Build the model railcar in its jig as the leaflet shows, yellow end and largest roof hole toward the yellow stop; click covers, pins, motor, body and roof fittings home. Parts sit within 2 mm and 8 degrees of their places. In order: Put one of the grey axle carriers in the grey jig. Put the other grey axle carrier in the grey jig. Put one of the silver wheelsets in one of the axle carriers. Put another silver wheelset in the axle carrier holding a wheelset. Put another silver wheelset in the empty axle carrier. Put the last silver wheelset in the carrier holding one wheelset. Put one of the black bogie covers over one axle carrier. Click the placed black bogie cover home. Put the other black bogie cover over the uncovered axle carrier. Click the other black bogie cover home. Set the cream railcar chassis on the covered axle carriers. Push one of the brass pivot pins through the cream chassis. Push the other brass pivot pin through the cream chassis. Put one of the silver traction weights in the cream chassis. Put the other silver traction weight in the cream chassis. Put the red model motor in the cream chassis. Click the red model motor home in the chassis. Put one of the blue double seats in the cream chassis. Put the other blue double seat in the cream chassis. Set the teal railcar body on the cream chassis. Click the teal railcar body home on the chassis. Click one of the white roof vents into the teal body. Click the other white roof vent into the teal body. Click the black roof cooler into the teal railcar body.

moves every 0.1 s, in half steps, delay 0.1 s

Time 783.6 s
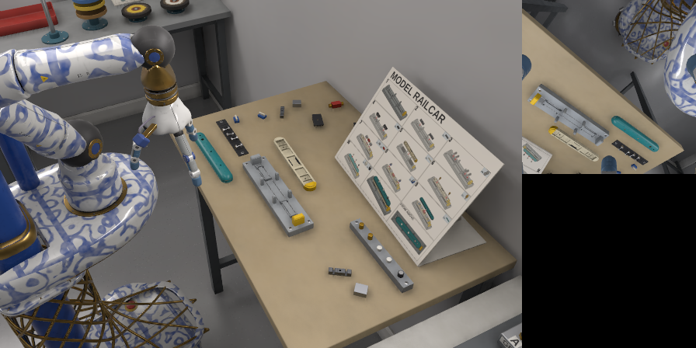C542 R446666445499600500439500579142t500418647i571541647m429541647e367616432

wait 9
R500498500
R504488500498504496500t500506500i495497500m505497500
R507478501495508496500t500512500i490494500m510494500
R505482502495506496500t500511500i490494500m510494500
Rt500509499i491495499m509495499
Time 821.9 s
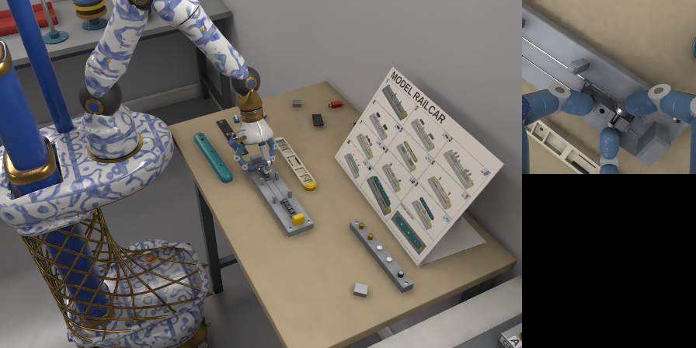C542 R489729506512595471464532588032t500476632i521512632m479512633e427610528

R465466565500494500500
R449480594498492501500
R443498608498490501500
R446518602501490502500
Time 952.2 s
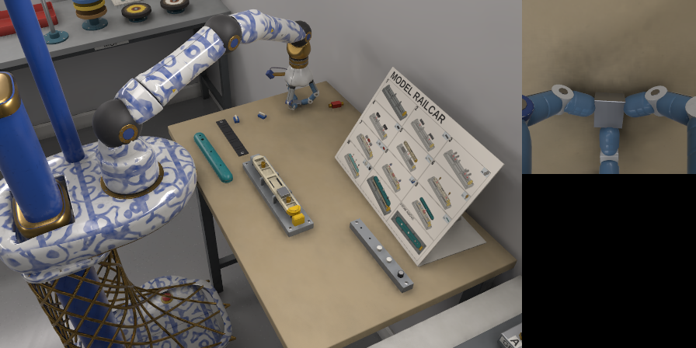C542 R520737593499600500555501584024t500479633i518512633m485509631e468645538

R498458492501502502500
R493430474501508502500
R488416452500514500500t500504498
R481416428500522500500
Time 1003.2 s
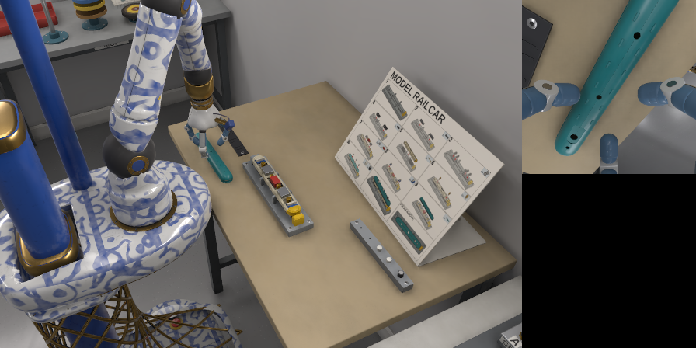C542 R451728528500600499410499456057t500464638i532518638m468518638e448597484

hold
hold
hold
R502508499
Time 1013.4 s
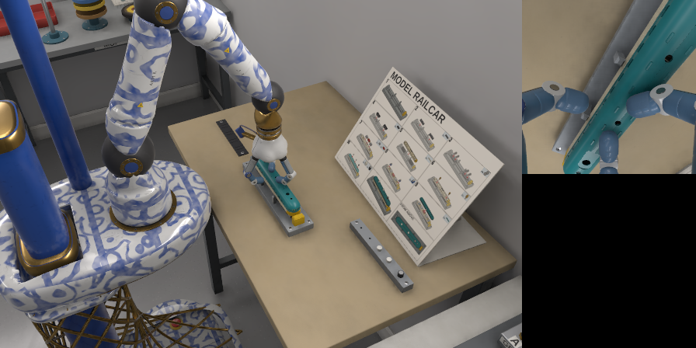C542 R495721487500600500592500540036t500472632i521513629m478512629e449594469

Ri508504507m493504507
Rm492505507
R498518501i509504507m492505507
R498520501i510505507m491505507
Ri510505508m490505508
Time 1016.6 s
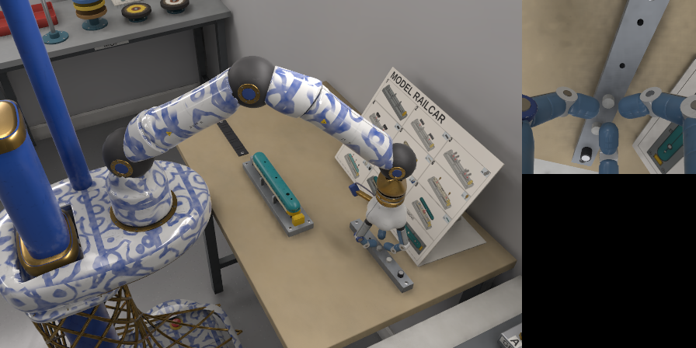C542 R557728436499600501597501523019t500482632i515509633m485509632e488625450

R500510500
R499518498
R497518499
R498514501
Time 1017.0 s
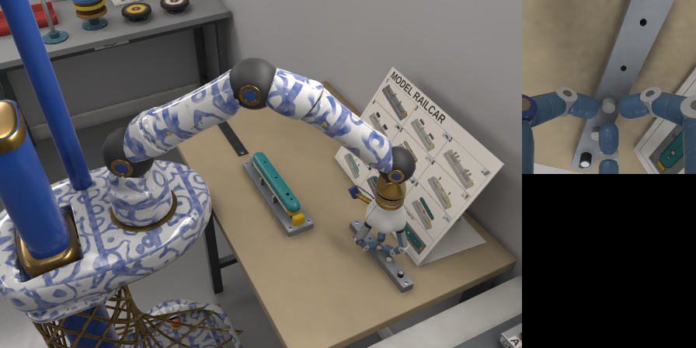C542 R557731436499600501597501523019t500482632i515509633m485509632e489626450

R501510502
R502508499
R500504500
hold
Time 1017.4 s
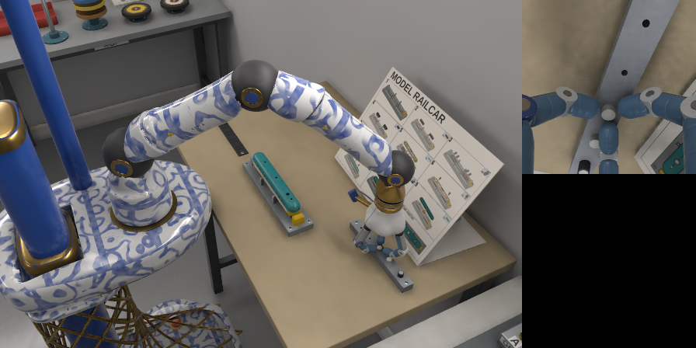C542 R557733436499600501597501523019t500482632i515509633m485509632e490627450

hold
Rt500502500i498499500m502499500
Rt500505500i496497500m504498500
hold
Rt500504500i496497500m504498500
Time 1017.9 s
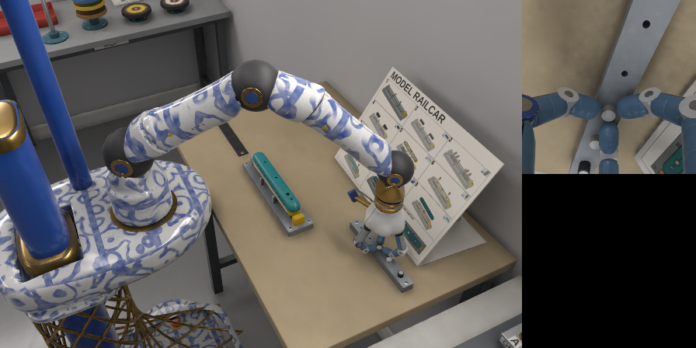C542 R557733436499600501597501523016t500484632i514508633m486508632e490627450

Rt500504500i495498500m504498500
Ri495498500m504498500
Rt500501499i496498497m503498498
Rt500505495i491495491m509495492
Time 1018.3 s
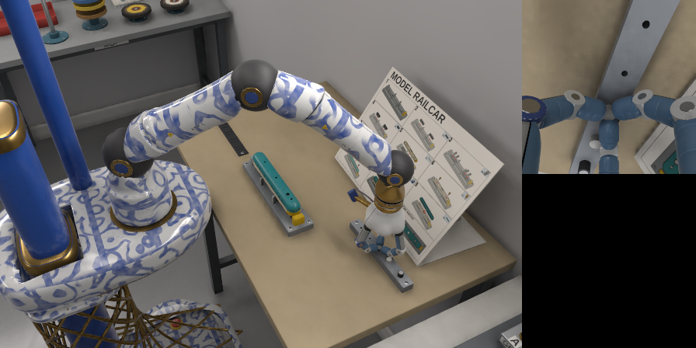C542 R557733436499600501597501523008t500488633i510506634m489506633e490627450

Rt500510492i486492487m514492487
Ri486492488m515492488
R500500500m514492488
hold
hold
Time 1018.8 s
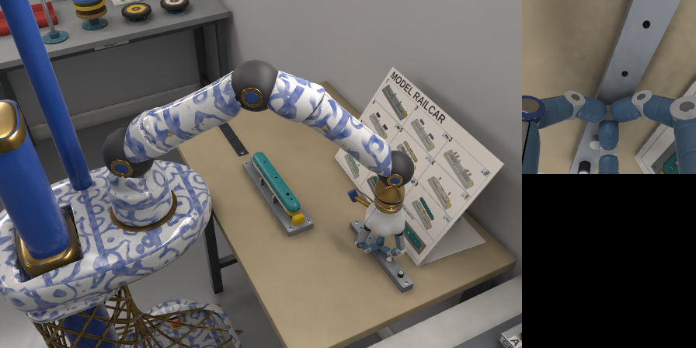C542 R557733436499600501597501523006t500489631i509505632m490506632e490627450

R500482500
R495462503
R481440515500498500500
R463428532500496500500
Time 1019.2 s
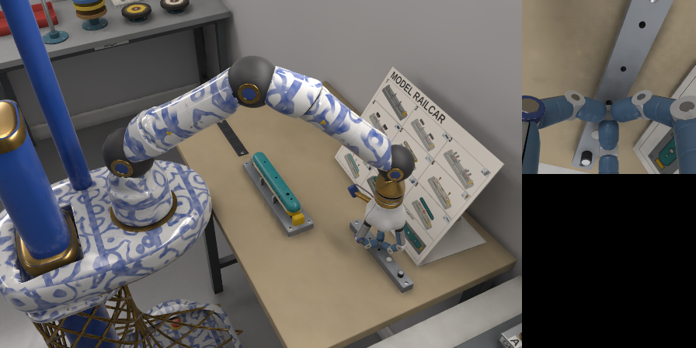C542 R556728437499600501597501523006t500489631i509505632m490506632e488625450

R441428550500494500500
R423440564500494500500
R412454573501492502500
R408466577499492503500
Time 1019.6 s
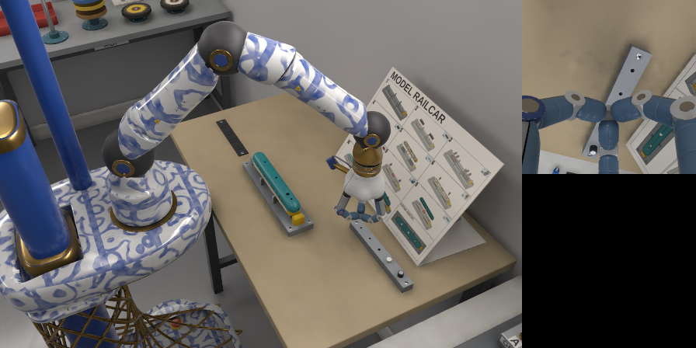C542 R543714448500600501596500527006t500489631i509505632m490506632e476611455

R406476578499492503500
R405484581501492502500
R405492581501492502500
R404498579501492502500
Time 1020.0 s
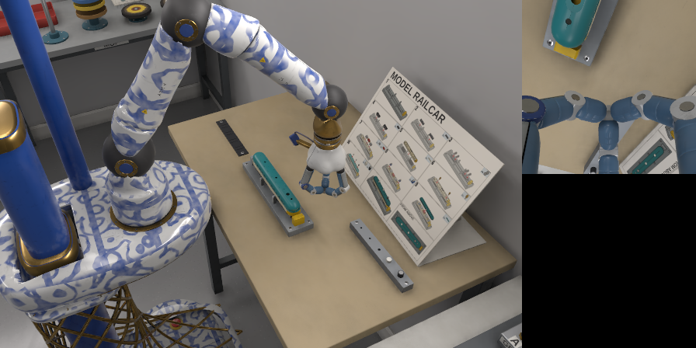C542 R524710465500600500594500533006t500489631i509505632m490506632e461599462

R406504578499492503500
R409512576499492503500
R423520567501492502500
R439526551502494504500
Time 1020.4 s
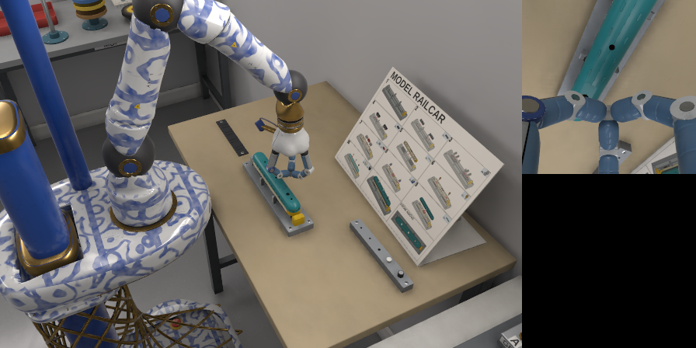C542 R505711481500600499592500538006t500489631i509505632m490506632e448594466

R463526532
R484522516501498502500
R494514506
hold
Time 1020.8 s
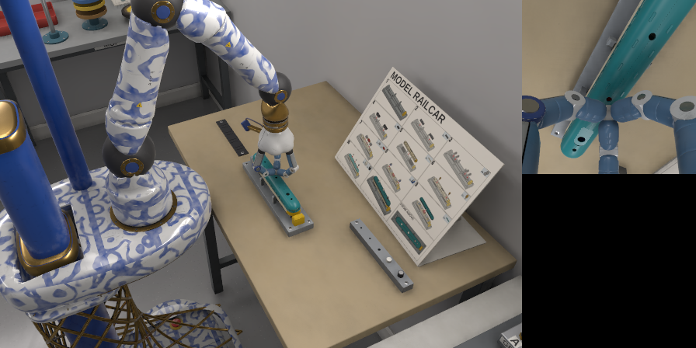C542 R498716487499600499591501540006t500489631i509505632m490506632e447594468

hold
hold
R500502500
R500506500
R500508500
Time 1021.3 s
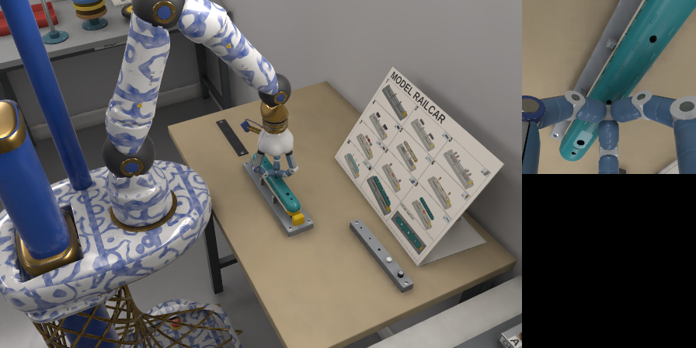C542 R498717487499600500591501540006t500489631i509505632m490506632e448594468

R500508500
R500508500
R500508500
Ri487491489
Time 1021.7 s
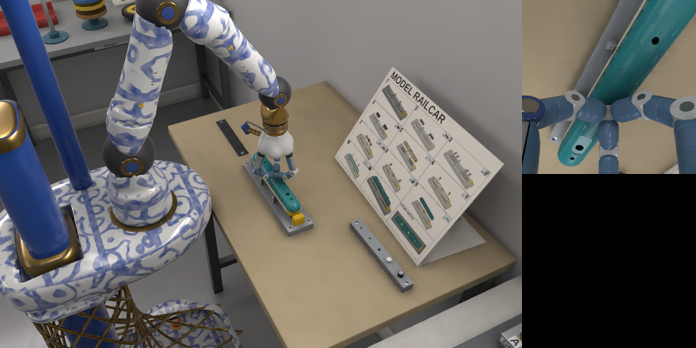C542 R498719487499600500591501541006t500489631i509505632m490506632e449594469

hold
hold
R500502500
R500506500
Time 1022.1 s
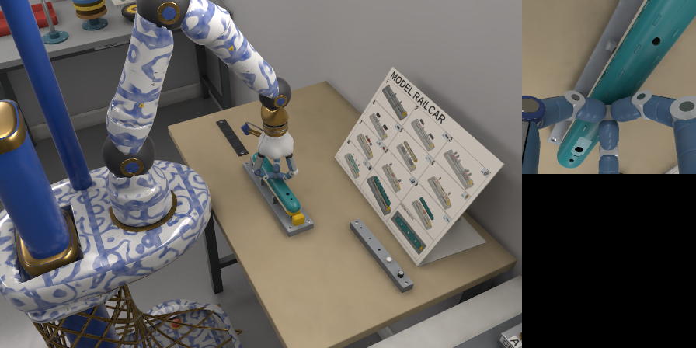C542 R498719487499600500591501541006t500489631i510505632m490506632e449595469

R500508500
R499508498
R499512498
R500514500
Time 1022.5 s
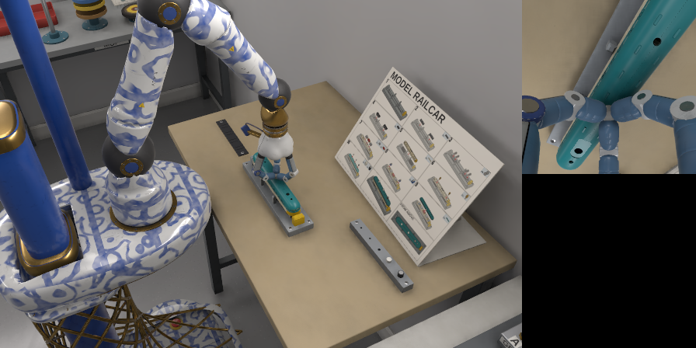C542 R498720487499600500591501541007t500489631i510505632m490506632e450595469

R500514500
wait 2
R500504500i486492489
R500500500t500508496i489494492m511494492
R502498499t500503498i496498497m504498497
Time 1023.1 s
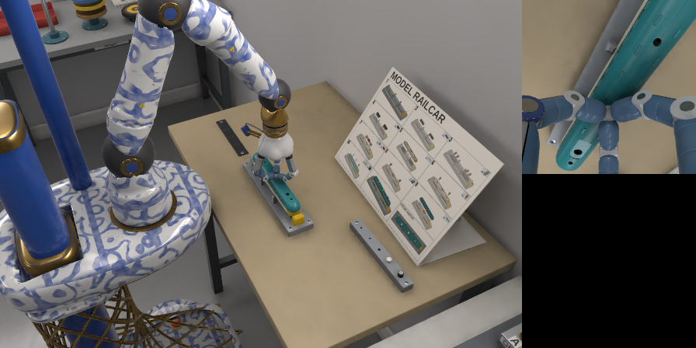C542 R498720487499600500591501540007t500488631i510505632m490506631e450595469

Rt500499500i501500500m500500499
Rt500498500i501501500m499501500
R500500500t500498500i501501500m498501500
Rt500498500i502501500m498501500
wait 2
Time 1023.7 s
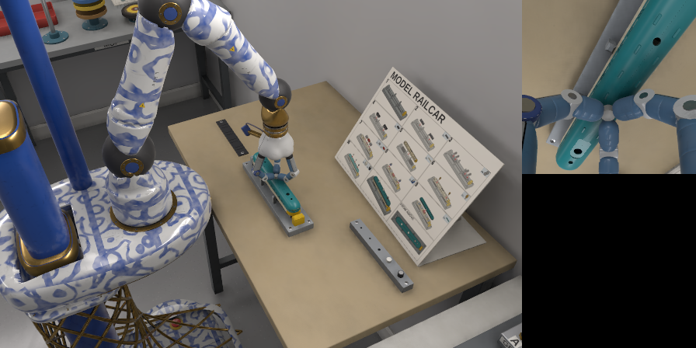C542 R498720487499600500591501540012t500485631i512506632m488507631e450595469

Rt500499500i502502500m498501500
Rt500499501m498501501
Rt500498501
Rm499501501
hold
R500496500
R502482499
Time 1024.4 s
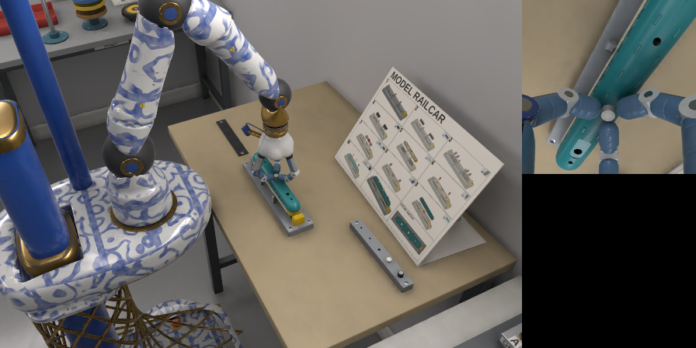C542 R498720487499600500591501540017t500483632i514508632m486508632e450595469

R508468493500504500500t500499500i501501500m499501500
R525458475500512500500
R547458456500522500500
R566468437500532500500
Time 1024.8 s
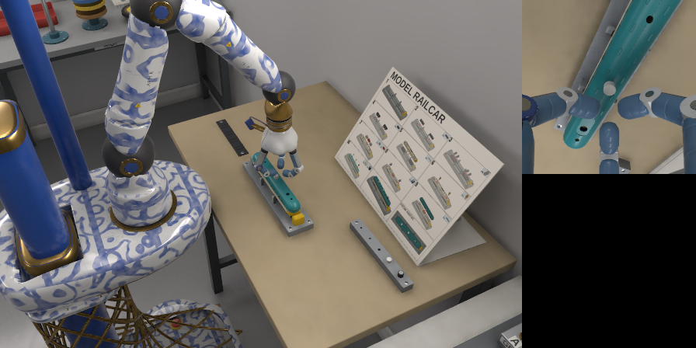C542 R502713483499600500594501535019t500482632i515509632m485509632e447594467

R578478426500538500500
R586486419499540498500
R586492419499540498500
R584498420499540498500
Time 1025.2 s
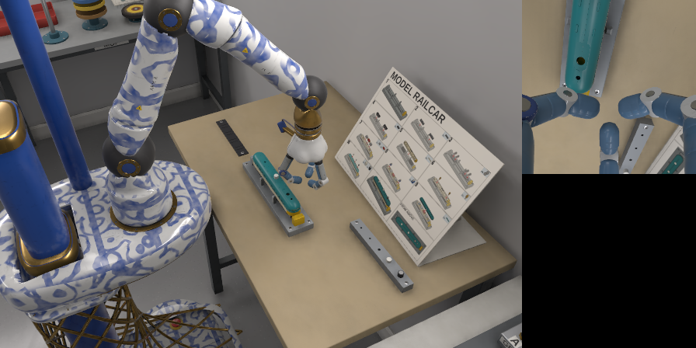C542 R518709468499600501600501509019t500482632i515509632m485509633e453596464

R584502420500540500500
R585508422499540498500
R584514420499540498500
R583520423499540498500
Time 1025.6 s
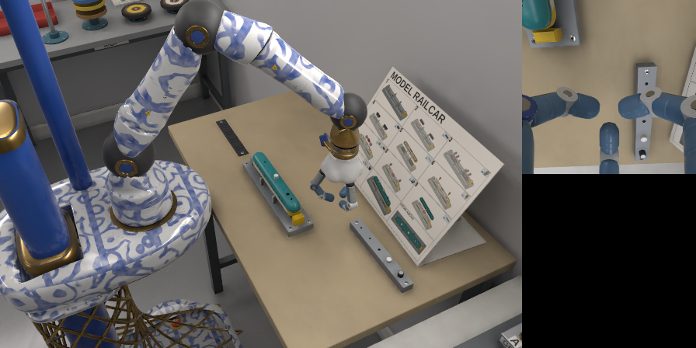C542 R536709451499600501598502480019t500482632i515509632m485509633e466603461

R583526423499540498500
R582536424499540498500
R577548428499536498500
R563558443499530498500
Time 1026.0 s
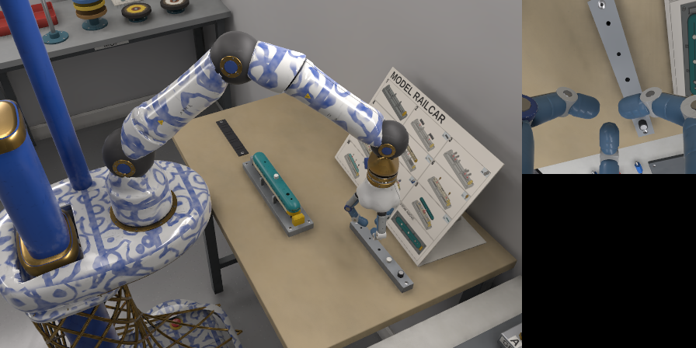C542 R552715435498600501588503452020t500482632i515509632m485509633e481616455

R544560460498522496500
R524550478498512496500
R511536492
R504520500
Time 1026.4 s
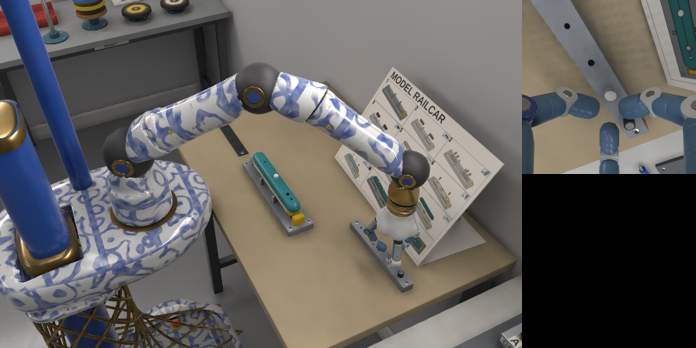C542 R560727427498600501581502441020t500482632i515509632m485509633e491630451

hold
hold
hold
R499510503
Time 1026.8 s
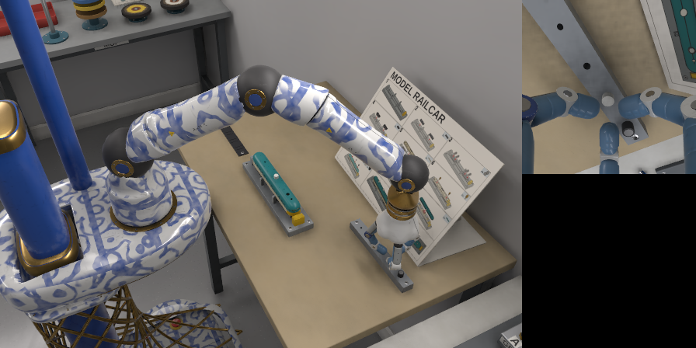C542 R561728427499600501581501441020t500482632i515509632m485509633e492631451

R497518504502500499500
R497520504
R498514501
R500512500
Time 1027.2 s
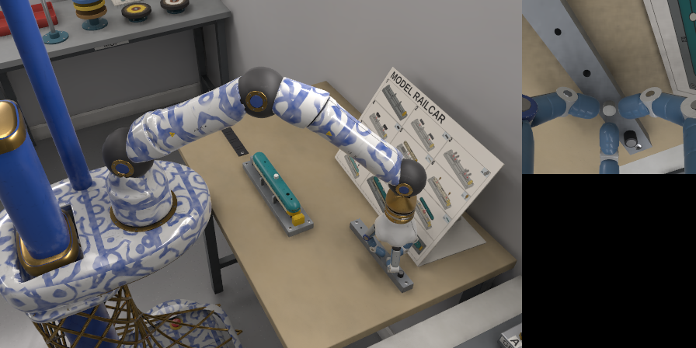C542 R560731428499600502581501441020t500482632i515509632m485509633e492632450

R500508500
R500504500
hold
Rt500503500i498499500m502498500
Rt500505500i496498500m504497500
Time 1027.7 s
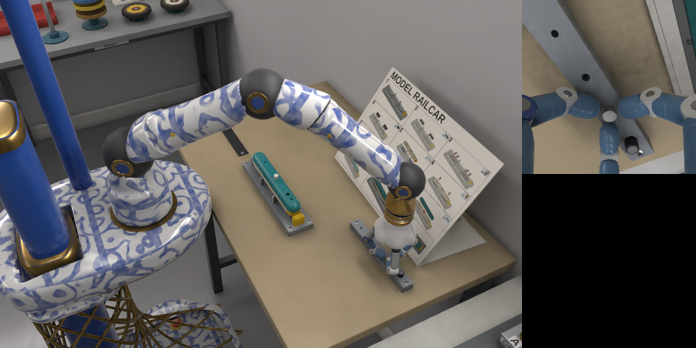C542 R561733428499600502581501441019t500482632i515509632m485509633e493632450

hold
Rt500504500i496497500m504498500
Rt500504500i496497500m504498500
Rt500504500i498499500m505498500
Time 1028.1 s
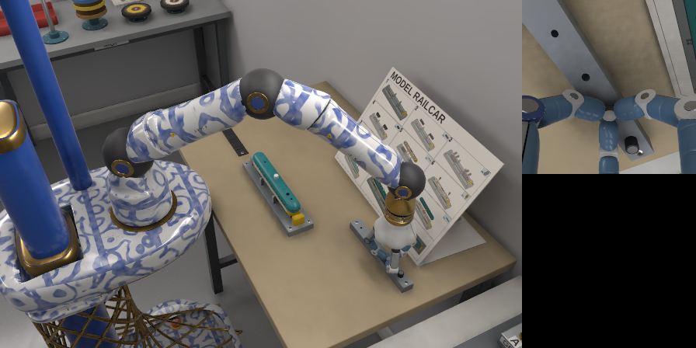C542 R561733428499600502581501441009t500488633i511506633m489506633e493632450

Rt500503498i495497496m505497496
Rt500507494i489494491m511494490
Rt500508493i487492489m513492488
Rt500506495i490494492m510494492
hold
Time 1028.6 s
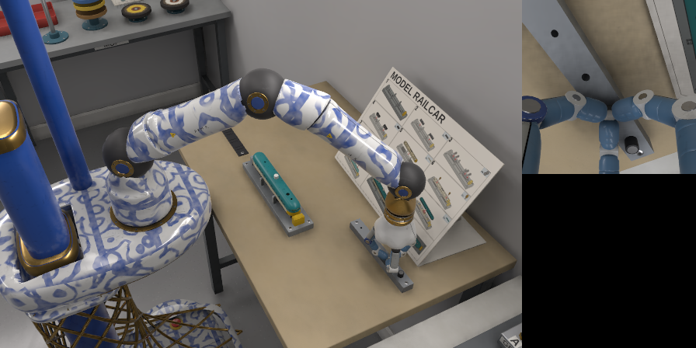C542 R561733428499600502581501441006t500489632i510506632m490506632e493632450

hold
R500480500
R496458505
R480434522500492500500
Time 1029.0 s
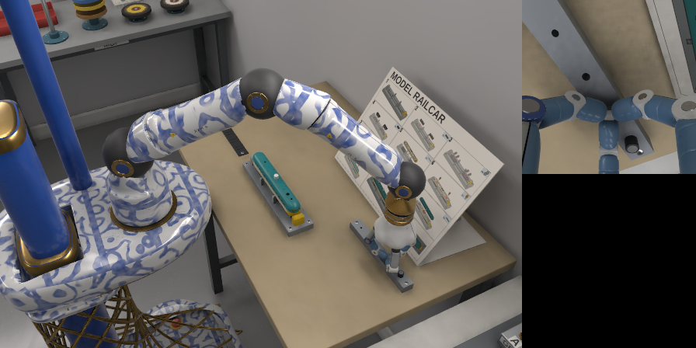C542 R561732428499600502581501441007t500489632i510506632m490505632e492632450

R463422541500484500500
R444424560500476500500t500507495i489494492m510494492
R430436572499470503500t500508494i488494490m512493490
R423452580499468503500t500509493i486493489m513492489
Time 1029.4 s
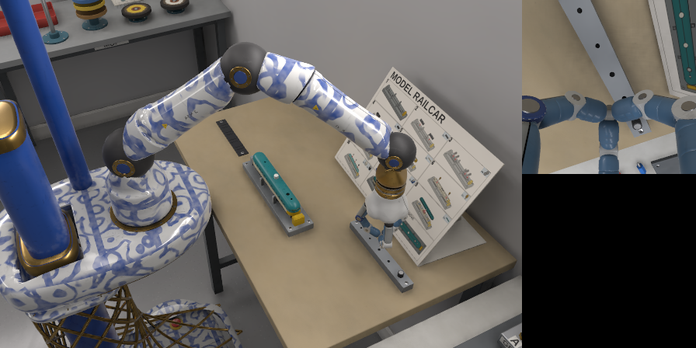C542 R554717435500600501586500449007t500489632i510506632m490505632e484618455

R420462584499466503500t500510493m514492488
R419472585501464502500
R417478586501464502500
R416484589501464502500
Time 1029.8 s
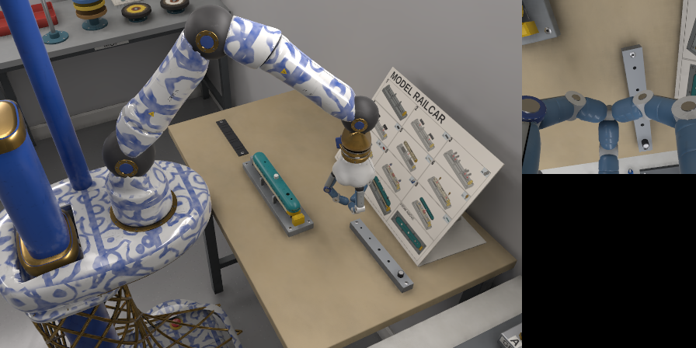C542 R538709453500600500596500472006t500489632i510506632m490505632e469604462

R417488590499464503500
R416494589500464504500
R416498589502464504500
R416502589501464502500
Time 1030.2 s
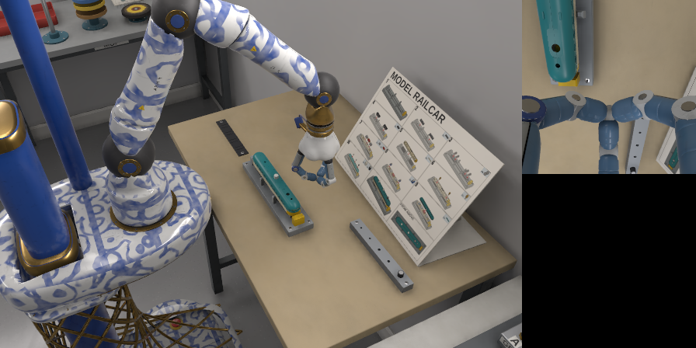C542 R521706471500600500600500497006t500489632i510506632m490505632e455597466

R416508589501464502500
R418516588501464502500
R420522584501466502500
R430530572501472502500
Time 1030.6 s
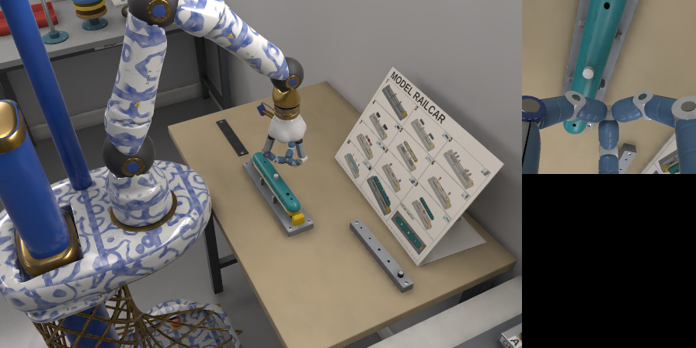C542 R503708489500600500597500523006t500489632i510506632m490505632e445593469

R445534557501478502500
R466534534501486502500
R484526518501492502500
R494516506
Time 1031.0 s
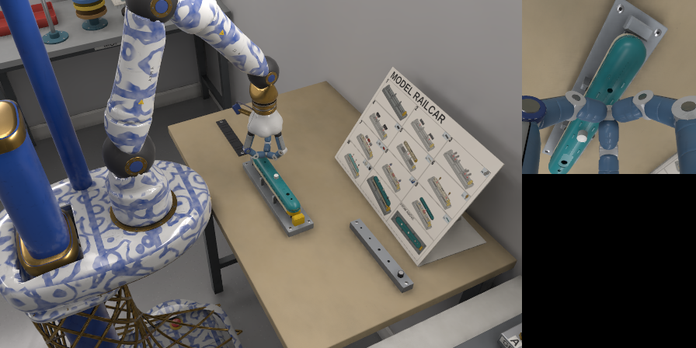C542 R492715501499600499592501539006t500489632i510506632m490505632e444593473

hold
R500500500
hold
hold
R502502499
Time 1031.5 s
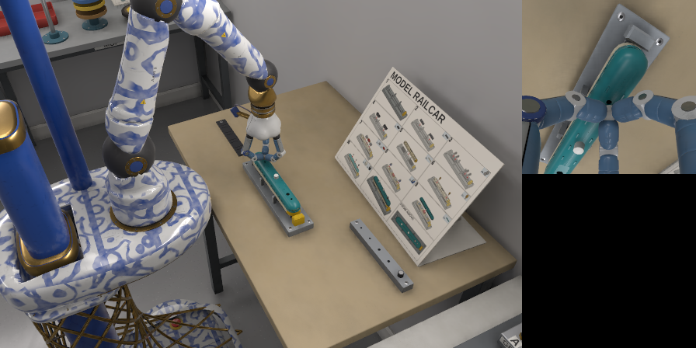C542 R491717502499600500592501540006t500489632i510506632m490505632e446594474

R502506499
R500508500
R500508500
R500508500
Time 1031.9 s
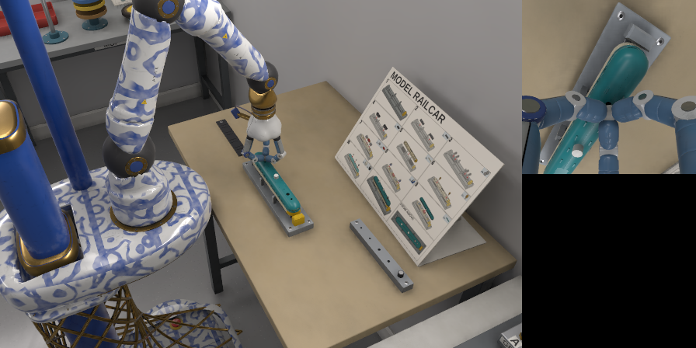C542 R491718502499600500592501540006t500489632i510506632m490505632e446594474

R500508500
hold
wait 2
R500502500
R500506500
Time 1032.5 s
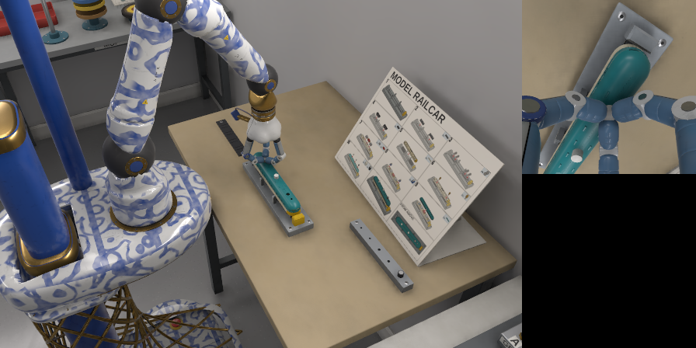C542 R491719502499600500592501540006t500489632i510506632m490505632e447595474

R500508500
R500508500
R500512500
R500514500
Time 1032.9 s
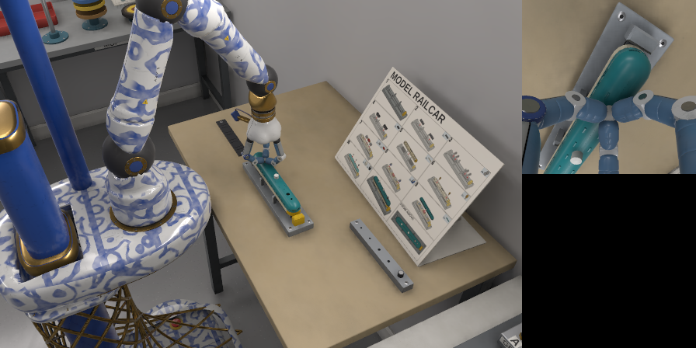C542 R491720502499600500592501540007t500489631i510506631m490505632e448595475

R499514498500500500500
hold
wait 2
R500506500
R500500500500500500500t500507496i489494493m511494492
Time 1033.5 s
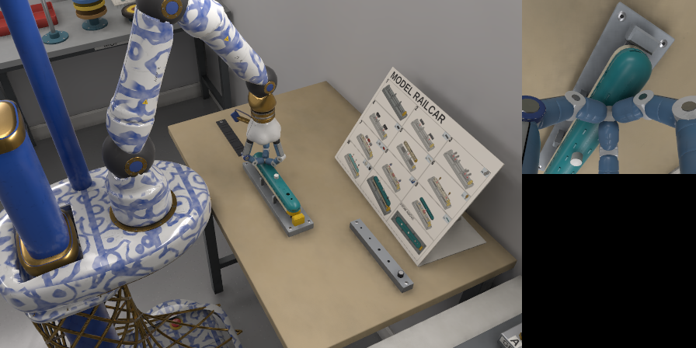C542 R491720502499600500592501540007t500489631i510506631m490506631e448595475

R502500499t500502499i496498498m504498498
R500500500t500499500i500500499m500500499
Ri501501500m499501500
Rt500498500i502501500m498501500
Rt500498500i502501500m498501500
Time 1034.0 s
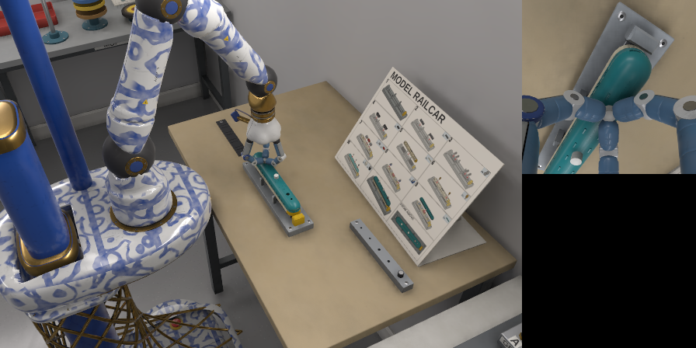C542 R491720502499600500592501540009t500488631i511506631m489506632e448595475

Rt500497500
hold
Ri501501500m499501500
Rt500499501i502501501m498501501
Rt500499501
hold
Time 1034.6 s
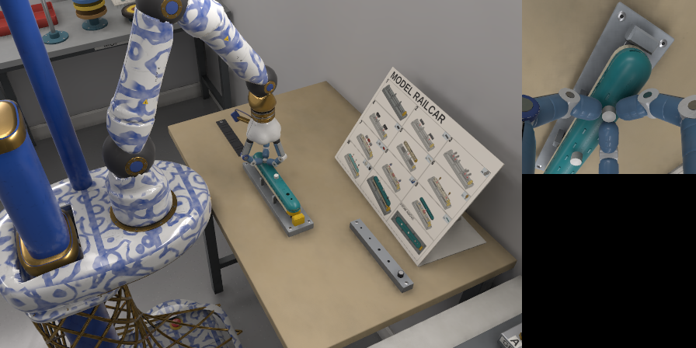C542 R491720502499600500592501540016t500484632i514508632m486508632e448595475

hold
R504482498
R507462492500502500500t500498500i502501500m499501500
R527450470500506500500
R549452444500510500500m499501500
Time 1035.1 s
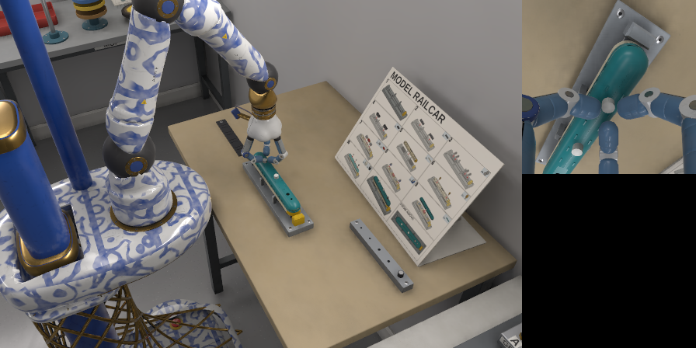C542 R492716502499600500592500540018t500483632i515509632m485508633e445594473

R571460421500514500500
R582470408500516500500
R586480403498518501500
R590488401498518501500
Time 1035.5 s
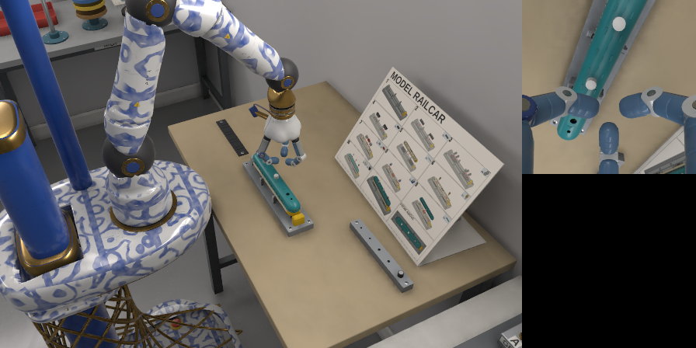C542 R505708487499600501595500531021t500482632i516509632m484509633e446593468

R589494399497518499500
R589498399499518498500
R587502400499518498500
R589508399499518498500
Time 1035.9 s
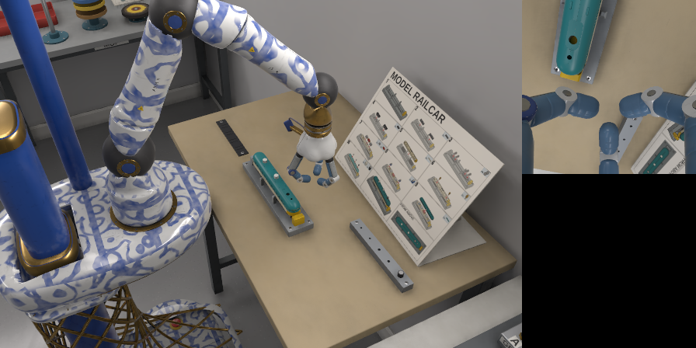C542 R523706466499600501598501519021t500482632i516509632m484509633e457597464

R590512401499518498500
R588516402499518498500
R586522403499518498500
R586530403499516498500
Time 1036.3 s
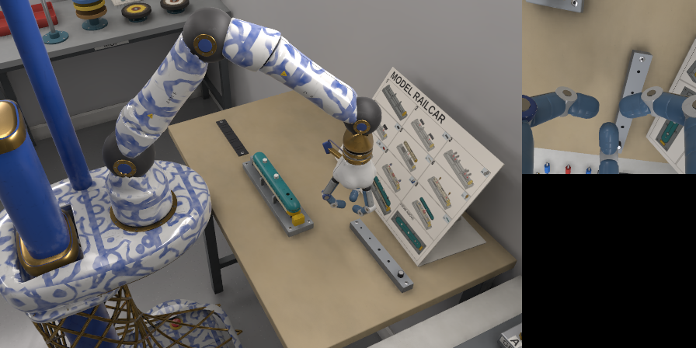C542 R541708445498600502600501505021t500482632i516509632m484509633e472607457

R585542406499516498500
R580552413499516498500
R567560430498514496500
R549564448498510496500
